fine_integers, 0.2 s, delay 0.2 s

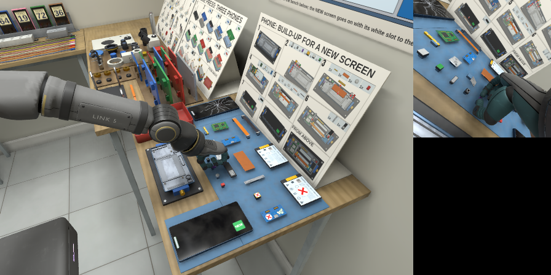R 536 192 7, 0 -1 -100, 99 -10 0, 0, tips 15 30 90, 15 49 91, 5 37 59. Base. Camera 366 -216 508, 26 70 -66, 92 -39 -5
53571,19174,735,23319,21012,-81,15,1456,3030,8975,1525,4934,9097,518,3677,5914,0,0,0

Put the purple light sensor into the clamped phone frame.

53404,19521,2614,23345,21033,-9,0,1459,3124,8996,1505,4875,9094,515,3661,5766,-3,22,-4
